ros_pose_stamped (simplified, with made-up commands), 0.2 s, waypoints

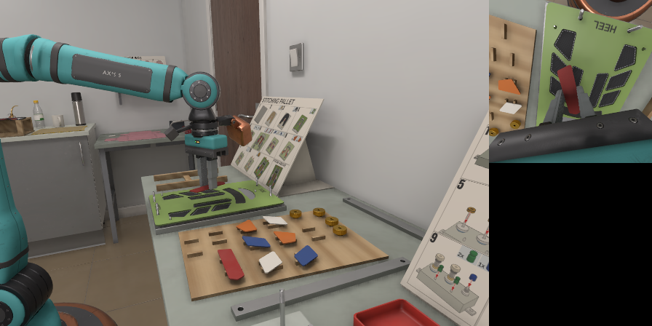R 496 -315 79, -1 0 -100, -14 99 0, 25. Camera 112 -980 310, 58 78 -24, 79 -61 -4
pose: {position: {x: 0.4963, y: -0.3155, z: 0.0787}, orientation: {x: 0.068, y: -0.998, z: 0.002, w: 0.005}}
gripper: {position: 0.0249}

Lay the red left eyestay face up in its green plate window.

pose: {position: {x: 0.5214, y: -0.2613, z: 0.0624}, orientation: {x: -0.106, y: -0.994, z: 0.000, w: 0.001}}
gripper: {position: 0.0217}
